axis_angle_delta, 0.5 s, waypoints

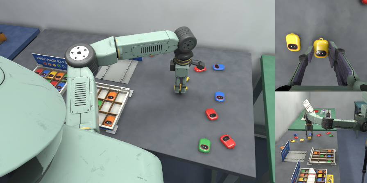R 748 -136 45, 1 0 -100, -99 -12 -1, 39. Base. Camera 117 -201 736, 60 26 -75, 30 -95 -9

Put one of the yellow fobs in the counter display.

position: -9.0 11.3 1.1; rotation: -0.01 0.02 1.00 31.3; gripper: 3.4
base: 0.0 0.0 0.0
